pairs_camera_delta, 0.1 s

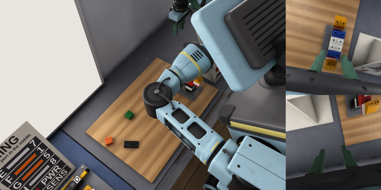R 170 -313 1163, 5 55 83, -62 67 -40, 41. L 225 -106 1084, -18 37 91, 62 -68 40, 41. Base. Camera 1741, -6 -55 -83

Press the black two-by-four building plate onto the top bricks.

R: position x=+0 y=+0 z=+0 | L: position x=+0 y=-2 z=-3 rotation rx=+0.1 ry=+0.0 rz=+0.1 grip=+5 | base forward=+0 left=+0 turn_left=+0.0
